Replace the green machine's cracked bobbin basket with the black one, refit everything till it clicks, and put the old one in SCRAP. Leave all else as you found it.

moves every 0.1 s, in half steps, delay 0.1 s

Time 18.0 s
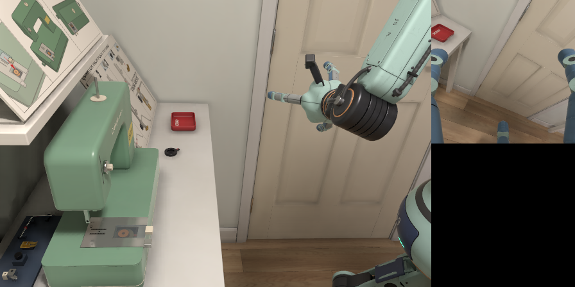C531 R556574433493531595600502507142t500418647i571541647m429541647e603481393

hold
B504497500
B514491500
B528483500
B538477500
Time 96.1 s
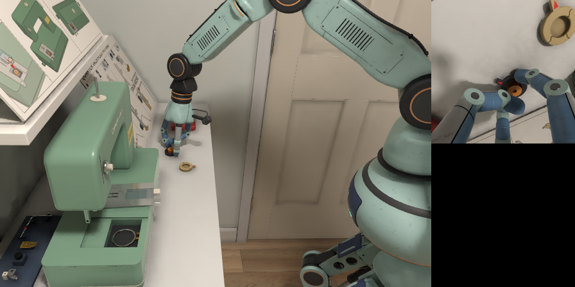C531 R476636477489599493418487444031t500519620i523513650m478512650e544519454

hold
R500502500
hold
R500500500
hold
R500498500
R500492500
R500486500
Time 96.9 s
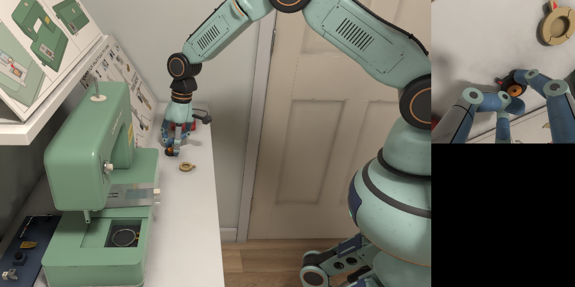C531 R476635477489599493418487444030t500519620i522512649m478512649e544518453

R498482500
R498480500
R500484500
R500488500
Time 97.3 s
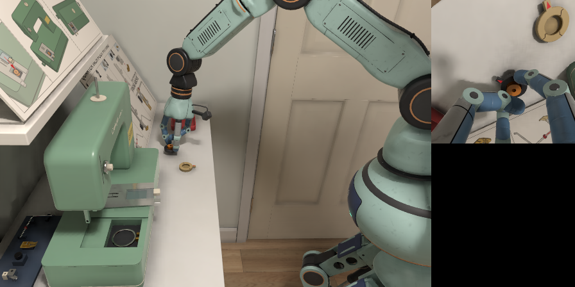C531 R476631477489599493418487444030t500519620i522512649m478512649e546516453

hold
hold
hold
hold
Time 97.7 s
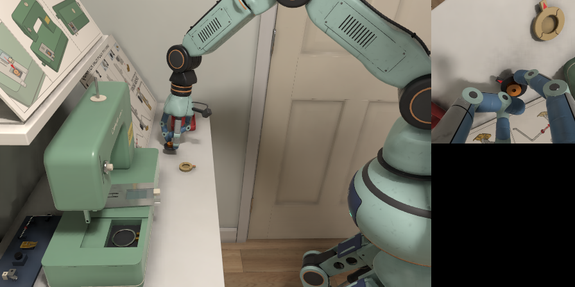C531 R476630477489599493418487444030t500519620i522512649m478512649e546516453

R501496494500504500500
R502490487500506500500
R504482475500510498500
R507478462501514496500
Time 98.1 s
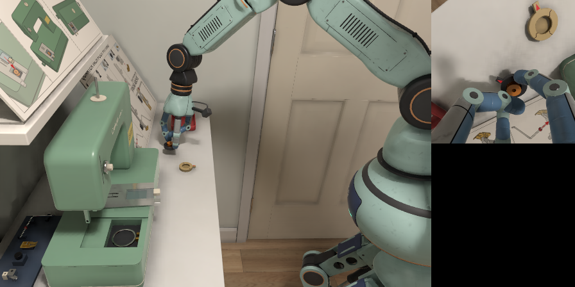C531 R477628474489599493415487448030t500519620i522512649m478512649e547514451

R512472445501516494500
R518470430501518494500
R524470416501518494500
R530472407501516492500t500500502
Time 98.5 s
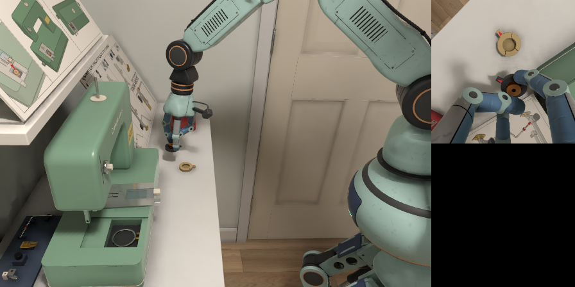C531 R480622459492600495409491460030t500519620i521512649m478512649e550506443

R533474401501514492500t500501500
R532474399501512494500t500501499
R531476399501512494500t500500499
R526480398501510496500
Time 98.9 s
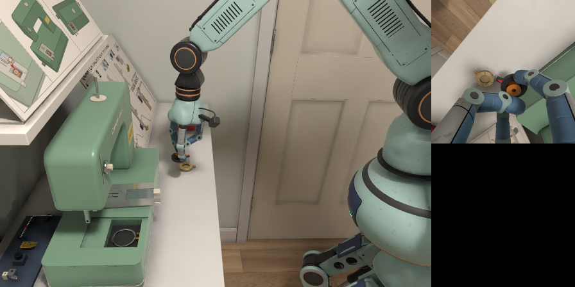C531 R487616437496600497405496470031t500520620i521512649m478512649e555498432

R518484395502510498500t500499502
R509486395502510500500
R497490395502510502500
R485494395501510504500
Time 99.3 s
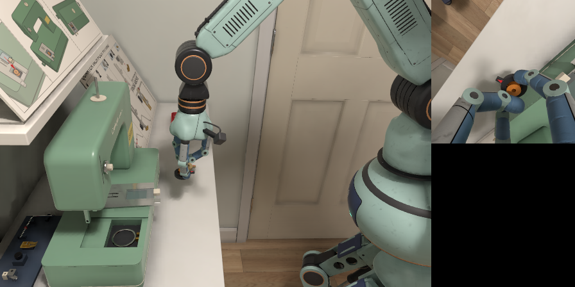C531 R489613413496600499403496477030t500519622i521512649m478512649e558495421

R476498392499510506500
R471500396499512508500
R465500407497512509500
R458502414497510507500
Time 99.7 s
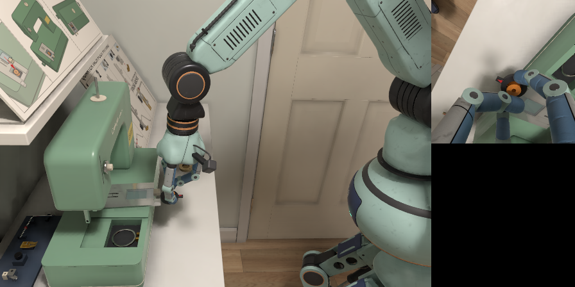C531 R482613390491600499401491486030t500519622i521512649m478512649e555499411

R455504429497508507500
R453506443499506506500
R454508460
R457510473
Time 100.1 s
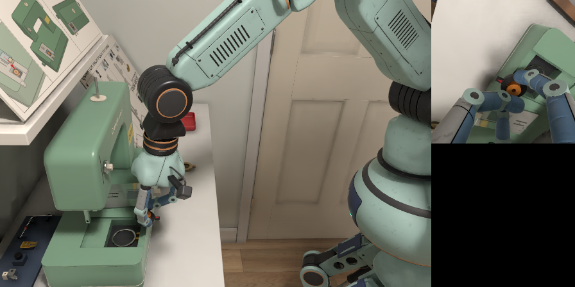C531 R472614377488599499401488491030t500519622i521512649m478512649e549507404

R460510483
R470510489
R479510496
R486506499
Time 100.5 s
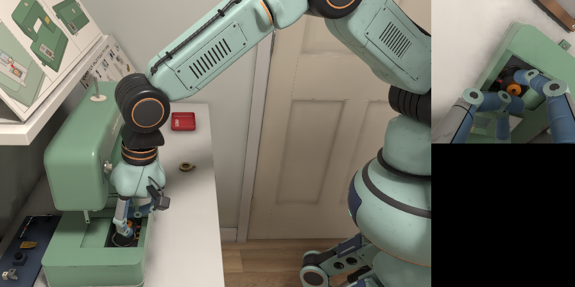C531 R465616374488599499401487490030t500519622i521512649m478512649e544513402

R492506499
R496504501498500502500
hold
hold
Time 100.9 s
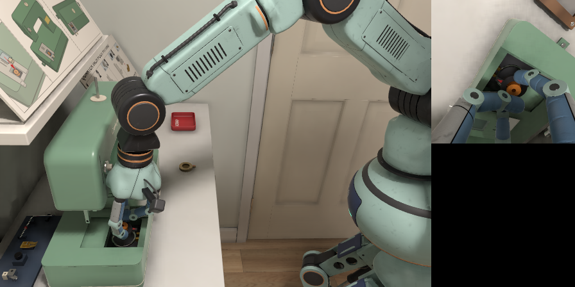C531 R464617374487599499401487491030t500519622i521512649m478512649e544514402

hold
hold
hold
R502502500
R502506500
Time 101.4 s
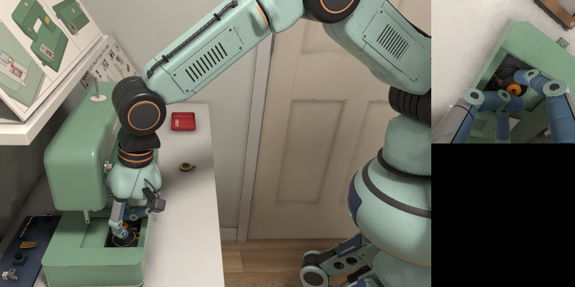C531 R464617374487599498401486491030t500519622i521512649m478512649e544514402

R500508500
R500510500
R500510500
R502510500
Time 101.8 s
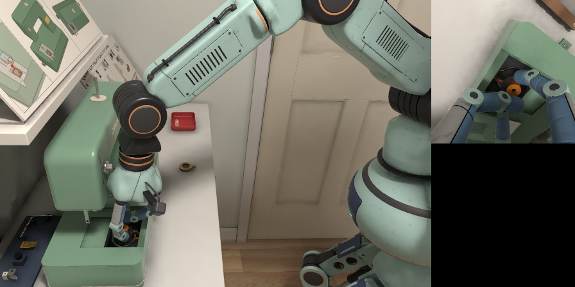C531 R464619374487599499401486491030t500519622i521512649m478512649e543515402

R502510500
R500510500
R500508500
R500506500
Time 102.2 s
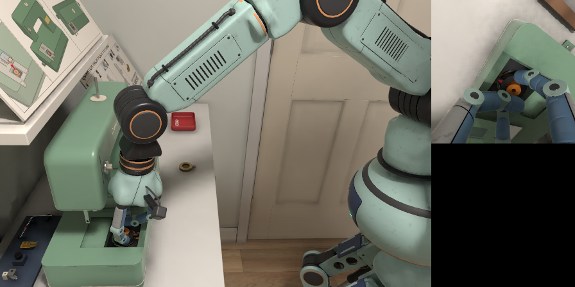C531 R464621374487599499401486491030t500519622i521512649m478512649e543516402

R500506500
R500504500
R500502500
hold
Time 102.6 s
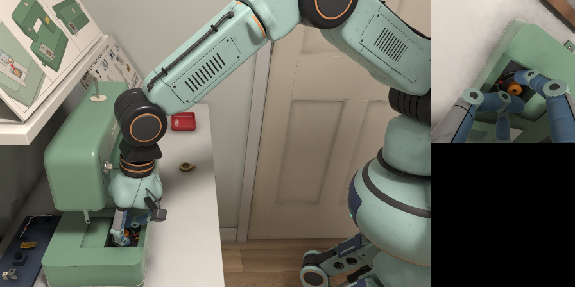C531 R464622374487599499401486491030t500519622i521512649m478512649e543516401

hold
Rt500500498i504503500m498501500
Rm496502500
Rt500501498m495503500
Rt500501500i503501500m497502500
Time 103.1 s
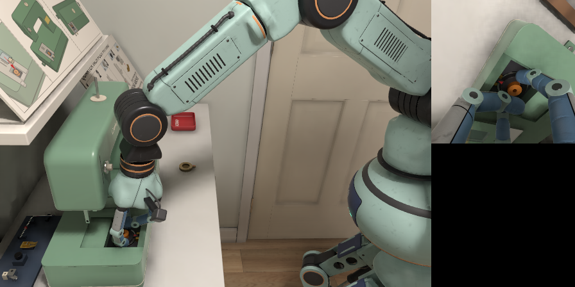C531 R464622374487599499401486491035t500519620i525515649m476514649e543516401

Rt500500501i502501499m498501499
Rt500499502i502501499m498501499
Ri502501499
Rt500500498i501500499m499501499
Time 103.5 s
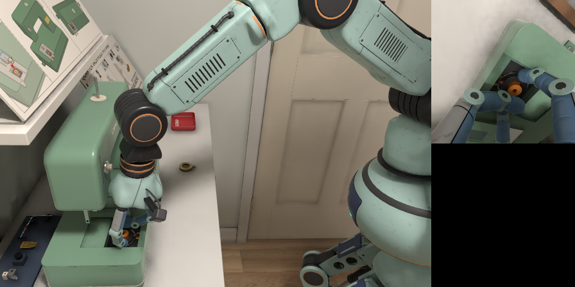C531 R464622374487599498401486491038t500519622i527516648m473515648e543516401

Rt500500499i500500499
Rt500501498i499499499m501500499
Rt500500498m501500499
Rt500499499
Ri500500499
R500496500t500499499
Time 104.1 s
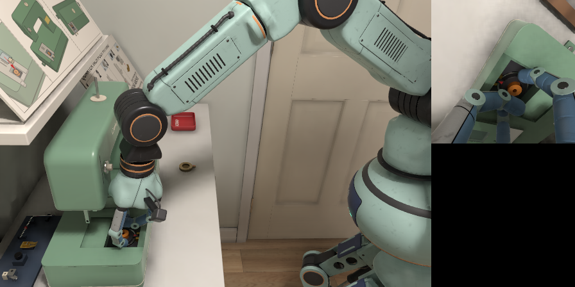C531 R464622374487599498401486491037t500519619i526515647m474515647e543516401

R500488500
R504480499
R506478499t500501498
R506482501t500501498
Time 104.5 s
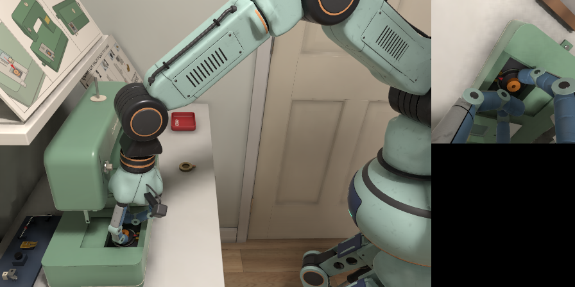C531 R465619374486599498401486491037t500519617i526515646m474515647e544514402

R506486501t500501498
Rt500501498
hold
hold
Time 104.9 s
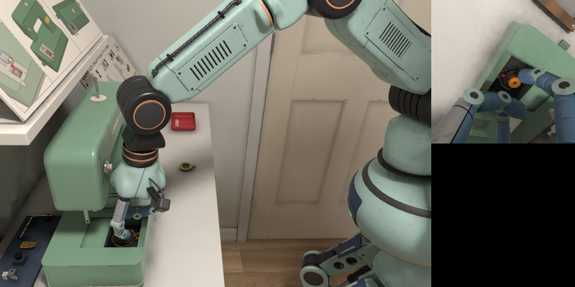C531 R466617374487599498401486491038t500520615i526515646m474515647e545512402

Rt500500501
Rt500487516i492495500m508495499
R506498501500502500500t500461531
R511496504496504503500t500464527i493496500m507496500
R518494507491512508500t500473515
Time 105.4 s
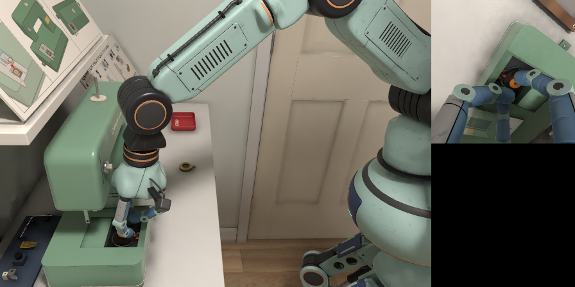C531 R467617374486599498401486492020t500490642i519511647m481511646e546511403

R525490514484524515500t500490504
R530486519478536522500
R531484523470544528500
R531488527465550529500t500498501
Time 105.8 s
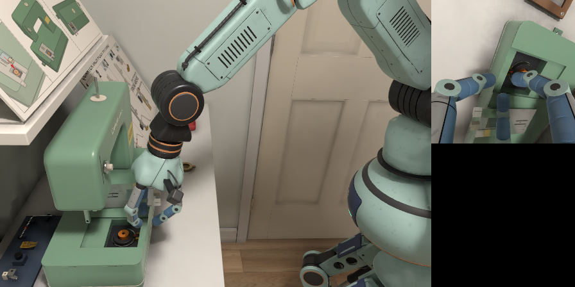C531 R472614378468594487406471520025t500480646i518510646m482511647e555499409

R530492531463554529500
R526498532463552529500
R524502530463550529500
R524504532463550529500
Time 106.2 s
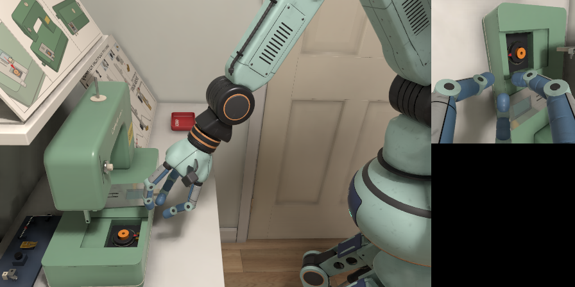C531 R478613384442579479431465563026t500479647i518510646m482510647e561492414

R524504534463548529500
R522504531463546529500
R517506527463542531500
R510512523463538533500
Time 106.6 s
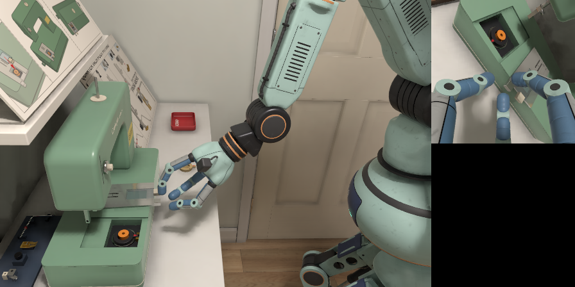C531 R483613391420557483465477591026t500479647i518510646m482510647e558495414

R503516516465534533500
R495518507469528532500
R490518500475520531500
R489514498482512524500
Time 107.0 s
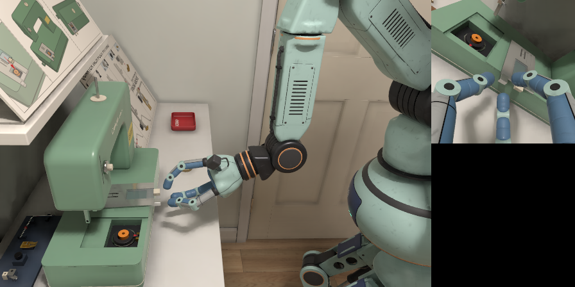C531 R482616394406534491488495599026t500479647i518510646m482510647e547508408

R493510497489508516500
R497506496494504509500
hold
hold
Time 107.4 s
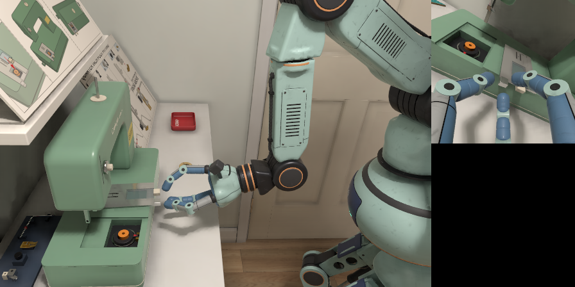C531 R481617394404526492492500600026t500479647i518510646m482510647e543514406

R498500500
hold
R496504501500498500500
R492510503500496500500
R487514504502494500500
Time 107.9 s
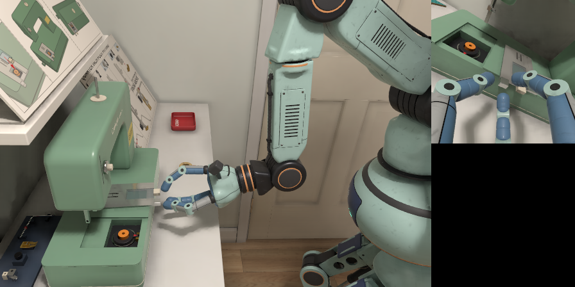C531 R480618394404526491490500600026t500479647i518510646m482510647e542515407

R482516503502494500500
R482514503500496500500
R484508499
R487504498
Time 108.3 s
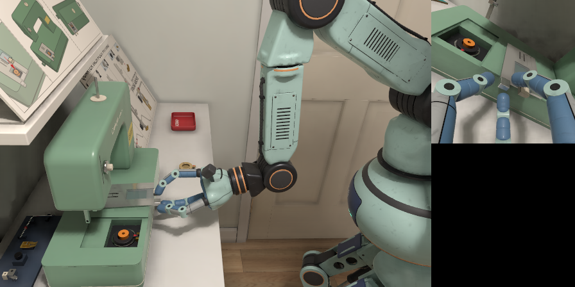C531 R476620394404526488487500599026t500479647i518510646m482510647e540518408

R491502497
hold
hold
hold
Rt500511500i491495500m505497500
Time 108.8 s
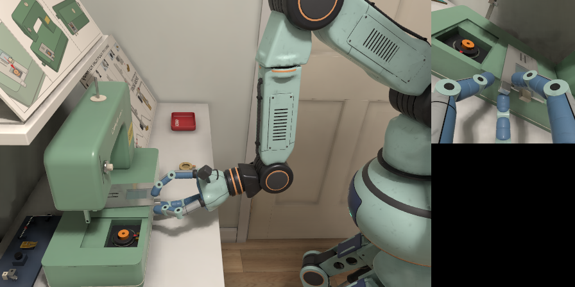C531 R475621394404526488487500599026t500479647i518510646m482510647e540518408

hold
Rt500506500i496498500m505497500
Rt500503500i496498500m505497500
Rt500503499i497498499m503498499
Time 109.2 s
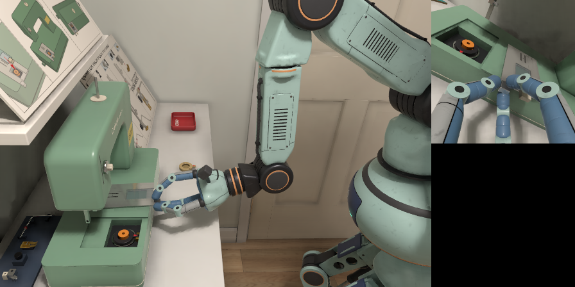C531 R475621394404526488487500599011t500488647i512507647m487508647e540518408

Rt500507497i493496496m507496496
Rt500507496i492495495m508496495
Rt500507497i492495496m509495495
Rt500507497i491496496m510494495
Rt500508497i489495495m512494494
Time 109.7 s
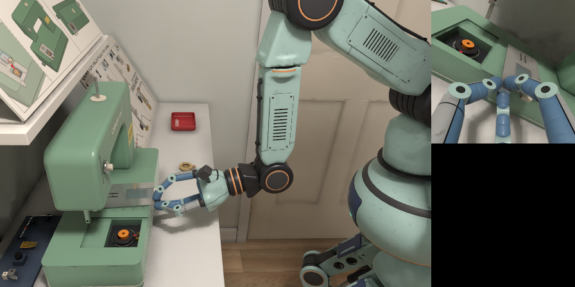C531 R475621394404526488487500599006t500491646i509505646m488506646e540518408

Rm511494494
Rt500506497i491496495m510495494
Rt500505497i492497496m508496496
R500500500500500502500t500503498i494499497m506498497
R500498500499500506500i495499498m505498498
R500496500498500511500t500503499m506497497
R500492500497500517500t500504498i494498497m508497496
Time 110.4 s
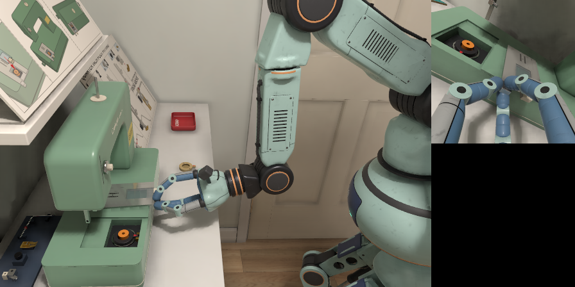C531 R475620394403523488487500599007t500491646i509505646m488507647e539520408

R500490500496500523500i493498497
R500490500496500525500
R498488502498500523500
R500486502497500519500
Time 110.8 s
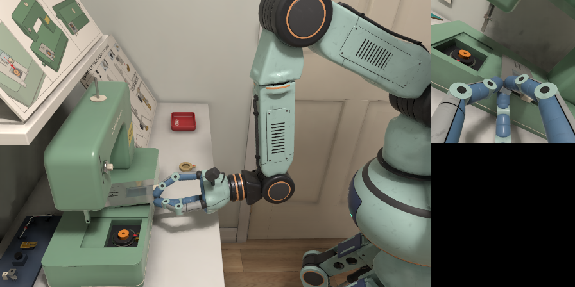C531 R475618394401507487487500599006t500492646i509506646m489507646e535528407

R500488500498500513500
R500492498499500506500i492497495
R500494498t500504498i490496495
R500496500500500502500t500505498i489496494m508497496
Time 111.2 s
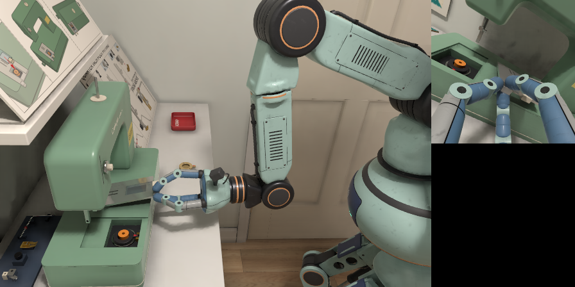C531 R475615394401499487487500599006t500492646i510506647m489506646e534529407

Rt500506497i488495493m510496495
hold
Rm510497496
hold
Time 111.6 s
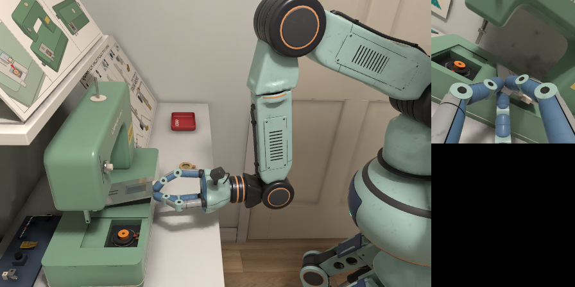C531 R475615394401499487487500599005t500492646i509506646m489506646e534529407

R499498496m510498496
R500496488
R501494473500502500500
R502494455500506502500
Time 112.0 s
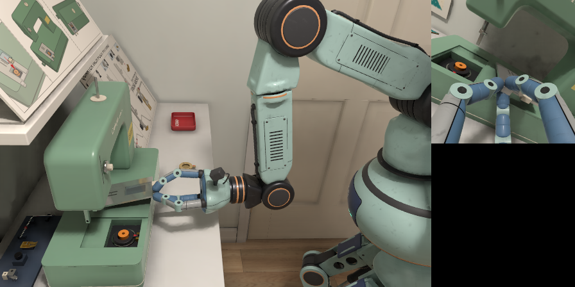C531 R475614392401499488488500599005t500492646i509506646m489506646e535529404

R503494436500506502500
R505498426500508500500
R504498420500510500500
R504498422502508500500
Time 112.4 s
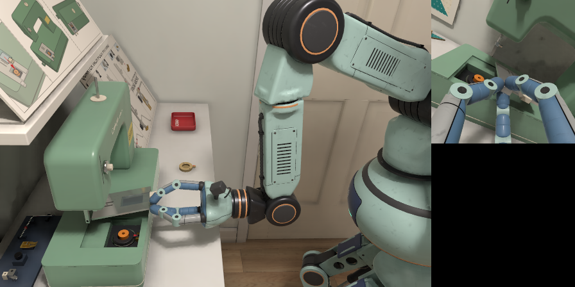C531 R476614378400498493493500600005t500492646i509506646m489506646e540528389

R504500434502506500500t500504498i488494493m510499496
R504500453500504500500
R501502471500502500500
R499500486500502500500
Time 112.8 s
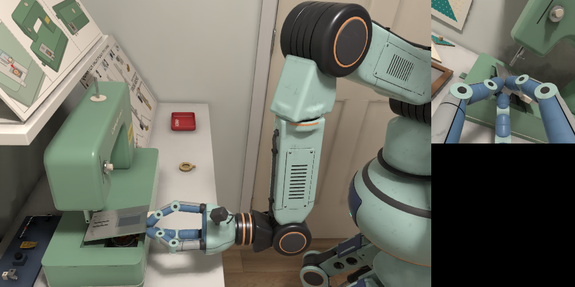C531 R476613365400498497497500600005t500492646i509506646m489507646e544529380

hold
hold
R500500500
hold
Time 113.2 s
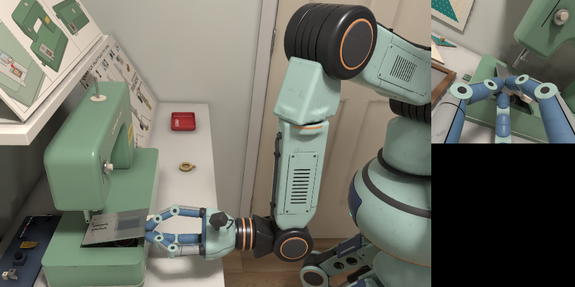C531 R476613364400499498498500600005t500492646i509506646m489507646e544529380

R502502500
R502504500
R502506498500502502500
R500508498
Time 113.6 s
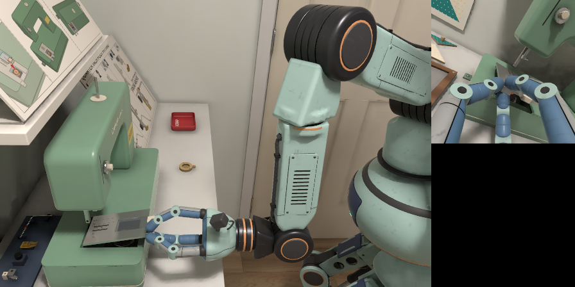C531 R477614364400498499499500600005t500492646i509506646m489507646e544530379

R500510498
R500508500
R502504500500502500500
R500502500500504500500
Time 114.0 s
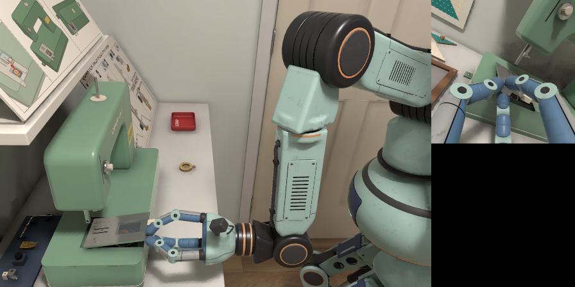C531 R477616364400498499499500600005t500492646i509506646m489507646e544532378

R500502502500506498500
R500502502499506496500
R498504502500504490500t499503499i487494492m510500497
R498508500500502480500
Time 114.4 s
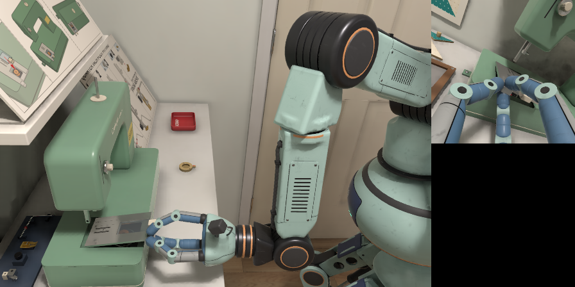C531 R476617364400502503503500600005t500492646i509506646m489507646e545530377

R498510500499502474500
R498510500499502472500i489495493m509498496
R498510500500500476500t499502499i490496495m508498497
R498508500499500484500t499501499i492496496m507499497
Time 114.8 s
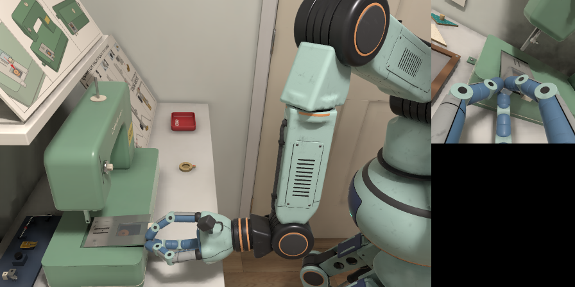C531 R476620364402521504504500600005t500492646i509506646m488507647e548522380

R496506501500500490500i493497496m507499497
R494502499501498496500i494497497m507499497
R496502499500496498500i493497497
R496502501t499502499i491496495m512496494
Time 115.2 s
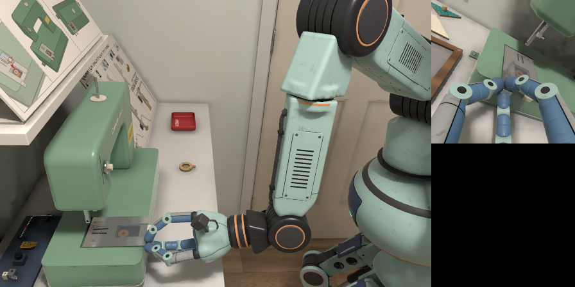C531 R475621364403525503503499600006t500492645i508506646m488508647e548521381

Rt499503499i490496495
Rt499503499
Rt499503499m511496495
Rt499502499m510497495
Rt499501499i491497495m509497495
Rt500501500i495499498m505499498
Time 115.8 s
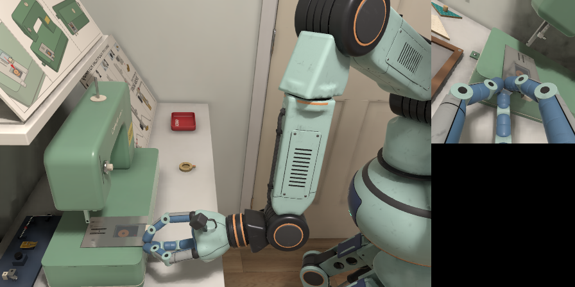C531 R475621364403526502502500600006t500492646i509505646m488508647e548521382

Rt500501500i499500500m501500500
Rt500498500i502501500m498501500
Rt500496500i504502500m497502500
Rt500487500i509505500m493504499
Rm493504499
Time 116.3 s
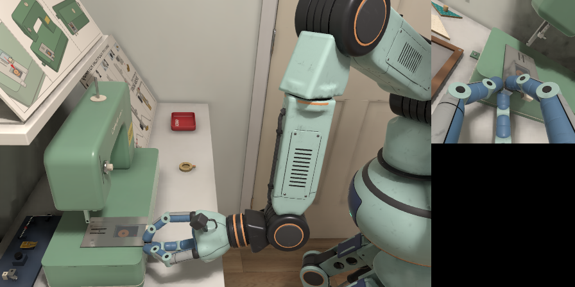C531 R475621364403526502502500600014t500488646i512507646m484510647e548521382

Rm495503500
Rt500497501m500499500
Rm502499500
hold
hold
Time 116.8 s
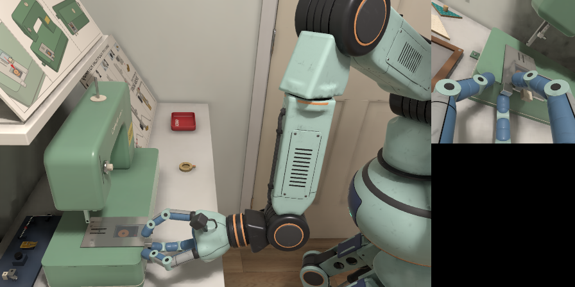C531 R475621364403526502502500600027t500479647i518511646m481511647e548521382

R506500499t500494500i505503501m495503500
R510496500502498498500t500489500i509505501m492505500
R513488504503494493500i508504500
R514484508506488487500t500495500
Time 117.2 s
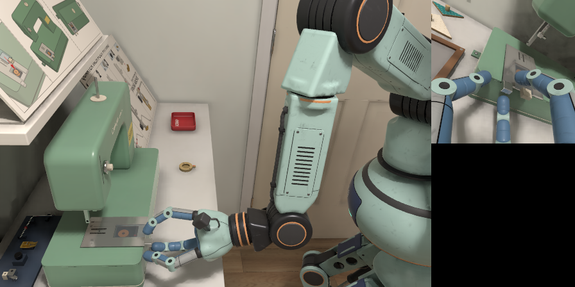C531 R477620364404528500500498600042t500470647i525515647m475515647e549518383

R508476513510480478500m498501500
R505470515515472471500
R499468516521466470500
R493470518525462471500
